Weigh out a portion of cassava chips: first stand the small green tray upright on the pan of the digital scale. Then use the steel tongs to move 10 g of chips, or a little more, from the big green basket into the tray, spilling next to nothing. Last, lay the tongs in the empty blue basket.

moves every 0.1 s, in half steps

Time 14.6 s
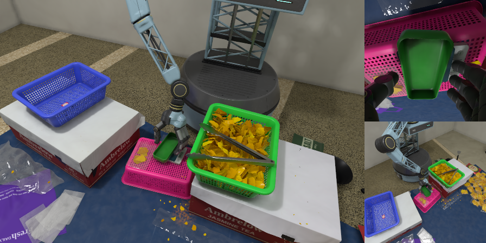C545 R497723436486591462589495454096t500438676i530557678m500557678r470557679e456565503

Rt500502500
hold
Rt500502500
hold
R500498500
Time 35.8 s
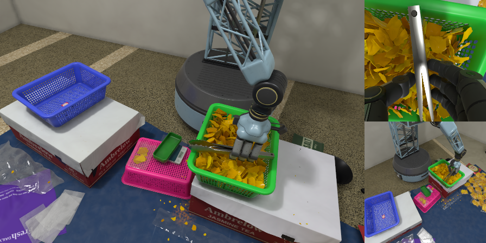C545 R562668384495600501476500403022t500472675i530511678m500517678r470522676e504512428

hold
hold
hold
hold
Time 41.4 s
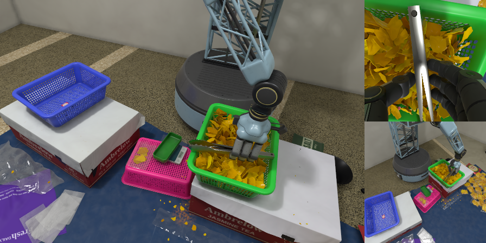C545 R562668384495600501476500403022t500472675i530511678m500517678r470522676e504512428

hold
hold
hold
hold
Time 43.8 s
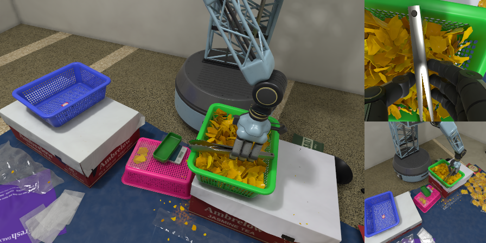C545 R562668384495600501476500403022t500472675i530511678m500517678r470522676e504512428

Ri500494498
hold
hold
hold
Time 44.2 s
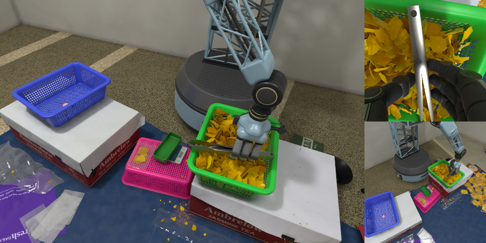C545 R562668384495600501476500403022t500472675i530511678m500516678r470522676e504512428

hold
hold
hold
hold
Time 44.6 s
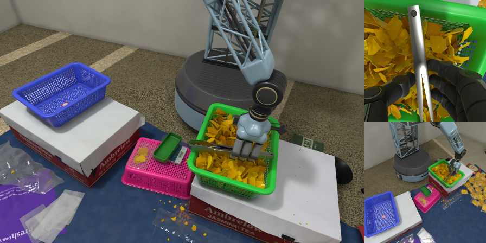C545 R562668384495600501476500403022t500472675i530511678m500516678r470522676e504512428

hold
hold
hold
hold
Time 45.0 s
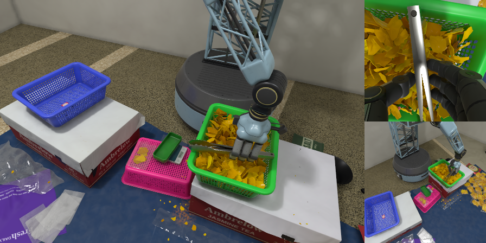C545 R562668384495600501476500403022t500472675i530511678m500516678r470522676e504512428

hold
hold
hold
hold
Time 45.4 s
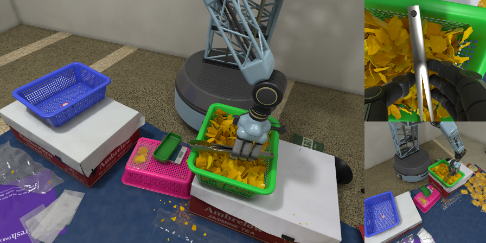C545 R562668384495600501476500403022t500472675i530511678m500516678r470522676e504512428

hold
hold
hold
hold
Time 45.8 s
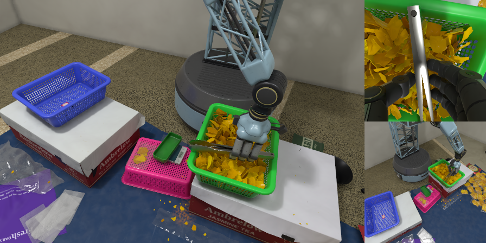C545 R562668384495600501476500403022t500472675i530511678m500516678r470522676e504512428

hold
hold
hold
hold
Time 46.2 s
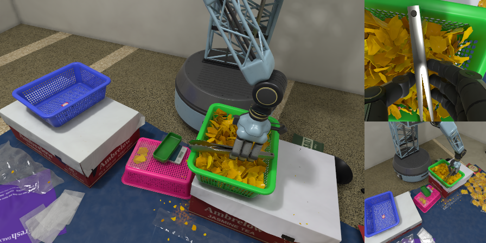C545 R562668384495600501476500403022t500472675i530511678m500516678r470522676e504512428

hold
hold
hold
hold
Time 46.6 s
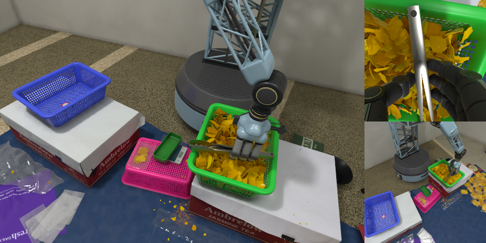C545 R562668384495600501476500403022t500472675i530511678m500516678r470522676e504512428

hold
hold
hold
hold
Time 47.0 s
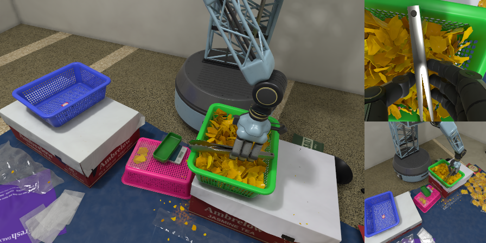C545 R562668384495600501476500403022t500472675i530511678m500516678r470522676e504512428

hold
hold
hold
hold
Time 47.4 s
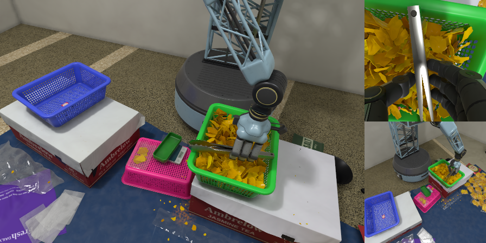C545 R562668384495600501476500403022t500472675i530511678m500516678r470522676e504512428

hold
hold
hold
hold
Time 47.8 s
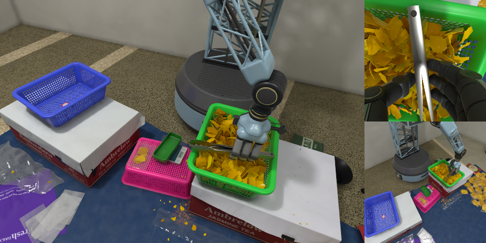C545 R562668384495600501476500403022t500472675i530511678m500516678r470522676e504512428

hold
hold
hold
hold
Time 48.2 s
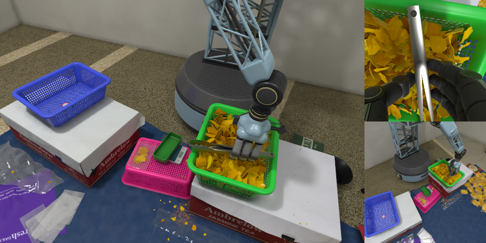C545 R562668384495600501476500403022t500472675i530511678m500516678r470522676e504512428

hold
hold
hold
hold
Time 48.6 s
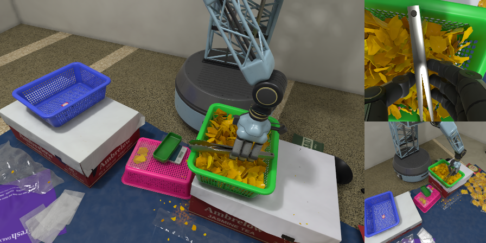C545 R562668384495600501476500403022t500472675i530511678m500516678r470522676e504512428

hold
hold
hold
hold
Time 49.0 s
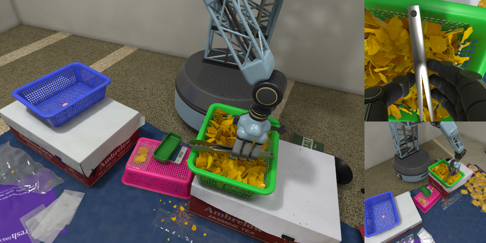C545 R562668384495600501476500403022t500472675i530511678m500516678r470522676e504512428

hold
hold
hold
hold
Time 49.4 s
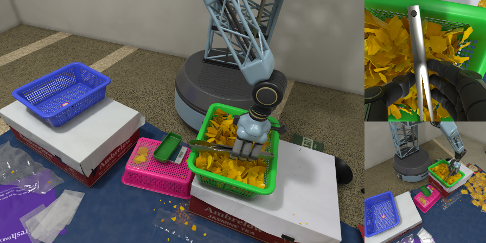C545 R562668384495600501476500403022t500472675i530511678m500516678r470522676e504512428

hold
hold
hold
hold
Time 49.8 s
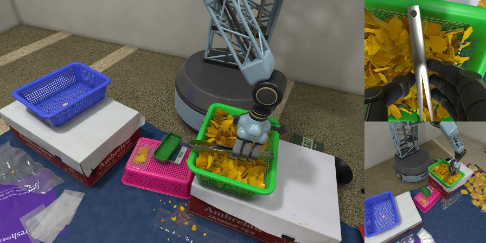C545 R562668384495600501476500403022t500472675i530511678m500516678r470522676e504512428

hold
hold
hold
hold
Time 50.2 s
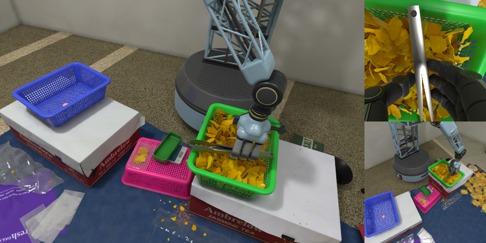C545 R562668384495600501476500403022t500472675i530511678m500516678r470522676e504512428

hold
hold
hold
hold
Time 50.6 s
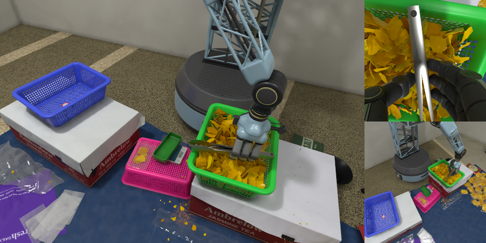C545 R562668384495600501476500403022t500472675i530511678m500516678r470522676e504512428

hold
hold
hold
Ri500494497
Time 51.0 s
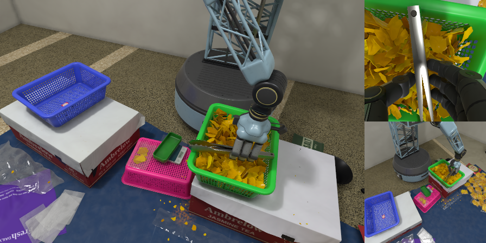C545 R562668384495600501476500403022t500472675i530511678m500516678r470522676e504512428

hold
hold
hold
hold
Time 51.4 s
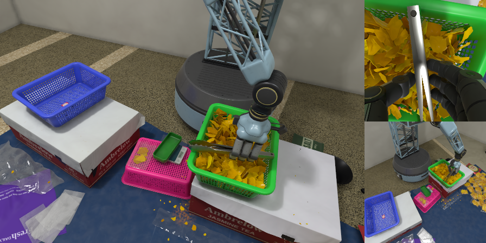C545 R562668384495600501476500403022t500472675i530510678m500516678r470522676e504512428

hold
hold
hold
hold
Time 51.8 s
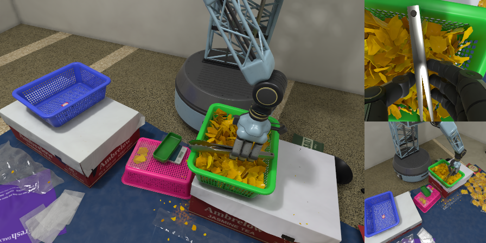C545 R562668384495600501476500403022t500472675i530510678m500516678r470522676e504512428

hold
hold
hold
hold
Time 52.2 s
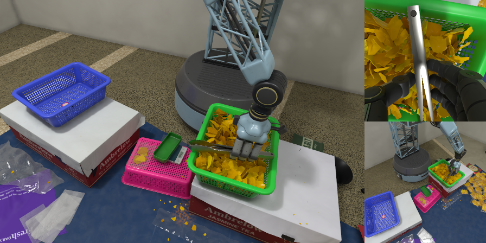C545 R562668384495600501476500403022t500472675i530510678m500516678r470522676e504512428

hold
hold
hold
hold
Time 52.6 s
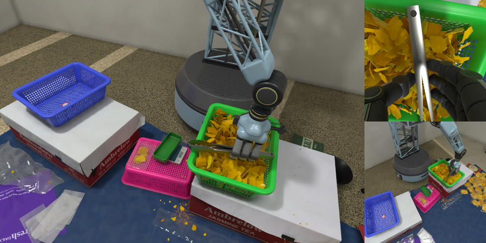C545 R562668384495600501476500403022t500472675i530510678m500516678r470522676e504512428

hold
hold
hold
hold
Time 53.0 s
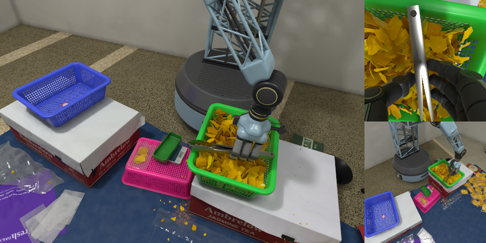C545 R562668384495600501476500403022t500472675i530510678m500516678r470522676e504512428

hold
hold
hold
hold
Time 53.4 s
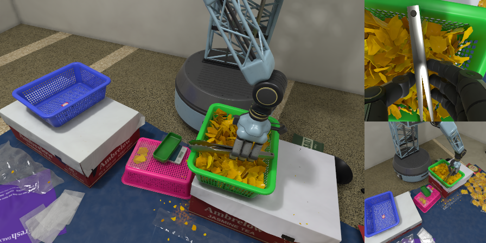C545 R562668384495600501476500403022t500472675i530510678m500516678r470522676e504512428

hold
hold
hold
hold
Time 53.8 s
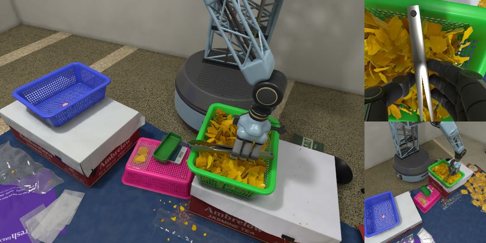C545 R562668384495600501476500403022t500472675i530510678m500516678r470522676e504512428

hold
hold
hold
hold
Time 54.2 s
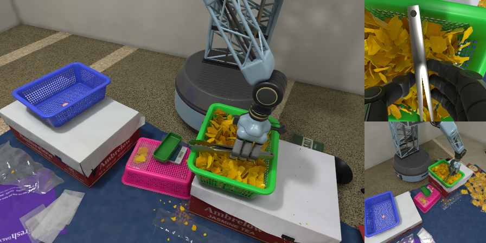C545 R562668384495600501476500403022t500472675i530510678m500516678r470522676e504512428

hold
hold
hold
hold
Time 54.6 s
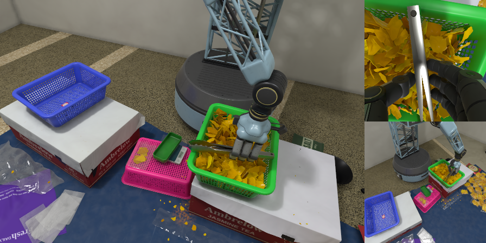C545 R562668384495600501476500403022t500472675i530510678m500516678r470522676e504512428

hold
hold
hold
hold
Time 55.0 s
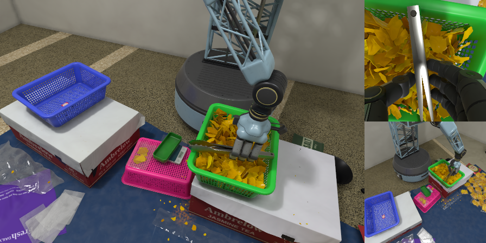C545 R562668384495600501476500403022t500472675i530510678m500516678r470522676e504512428

hold
hold
hold
hold
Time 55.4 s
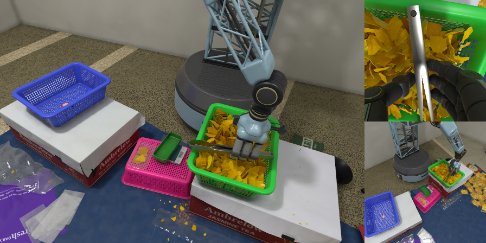C545 R562668384495600501476500403022t500472675i530510678m500516678r470522676e504512428

hold
hold
hold
hold
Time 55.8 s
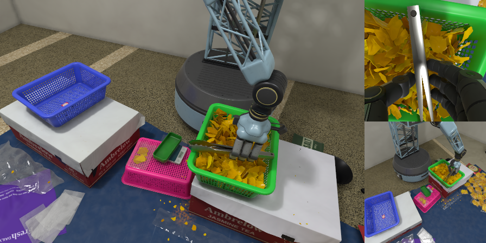C545 R562668384495600501476500403022t500472675i530510678m500516678r470522676e504512428

hold
hold
hold
hold
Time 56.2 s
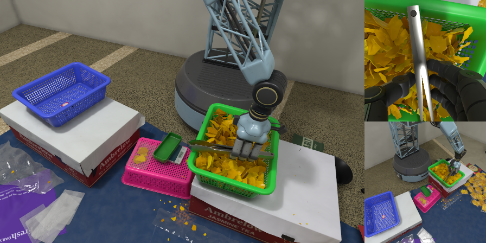C545 R562668384495600501476500403022t500472675i530510678m500516678r470522676e504512428

hold
hold
hold
hold
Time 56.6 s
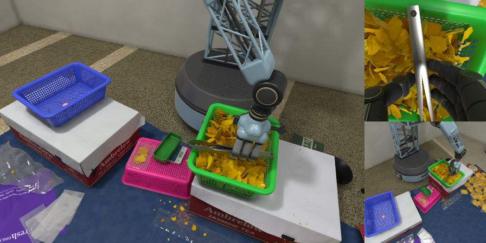C545 R562668384495600501476500403022t500472675i530510678m500516678r470522676e504512428

hold
hold
hold
hold
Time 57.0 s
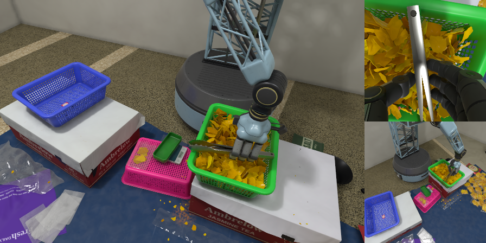C545 R562668384495600501476500403022t500472675i530510678m500516678r470522676e504512428

hold
hold
R504488499
R507474498
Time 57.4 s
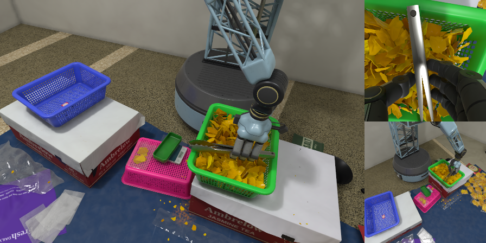C545 R563666384495600501476500403022t500472675i530510678m500516678r470522676e504511428

R512462495498502499500
R516456495496504501500
R519456493491508501500t500508498m500495498r500496499
R518462491487512502500t500509498i500494498r500495499
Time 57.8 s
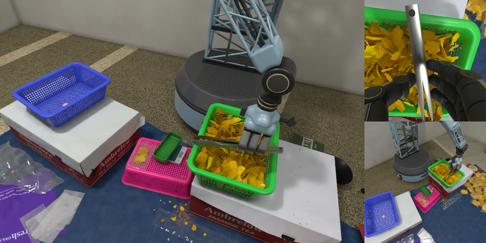C545 R566657382495600496471495404020t500472675i530510677m500515678r470521676e505504429

R518472491482518503500t500511497m500494497
R519478491476522503500t500510497i500494498e509484499
R519482491474524504500t500510497i500493498m500494498r500495499e504494499
R518484489472524504500r500494499e498508499
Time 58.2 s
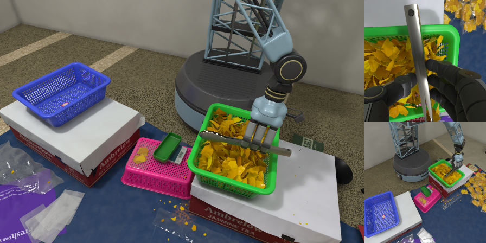C545 R570653380490597480456478413016t500475675i530508677m500514677r470519676e507500428

R519484487472524504500
R518486489472526504500
R520486489472526504500
R520486489472524504500
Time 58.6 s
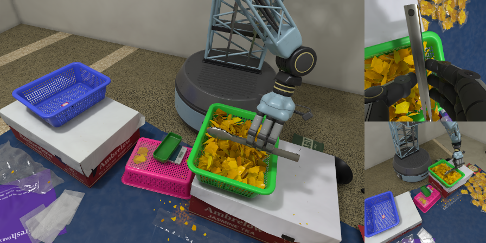C545 R574649377483591463442460429015t500475675i530507677m500513677r470518676e507504427

R520486489472524504500e507542490
R520486489472526504500
R518486489474526504500
R518486491474524504500
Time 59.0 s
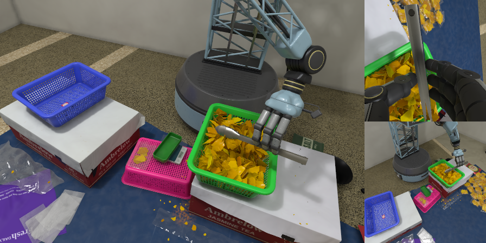C545 R578646374474583451433448448015t500475675i530507677m500513677r470518676e510513424

R511482497473520500500
R507478504471518493500
R496472511473514487500e469526518
R490470518472510483500
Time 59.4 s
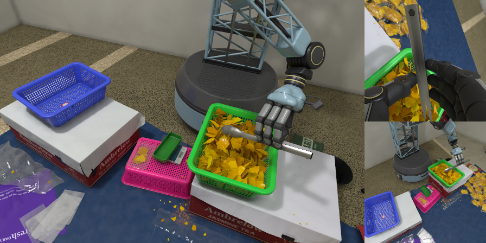C545 R578641375470572437423443471015t500475675i530507677m500513677r470518676e510519425

R482466524471506478500
R482464526472504477500
R481464528472504477500
R482466526472504477500
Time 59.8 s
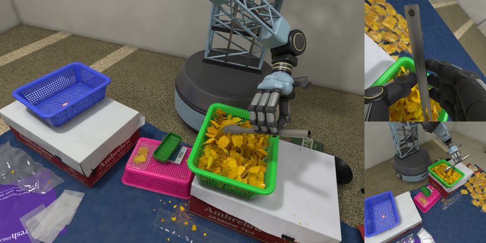C545 R575632380480562424413454486015t500475675i530507677m500513677r470518676e497522434

R482466526472504477500t500510497r500495498e478478518
R481464528472504477500e503454499
R483464526472504477500e511458493
R482468526472506477500e500484500
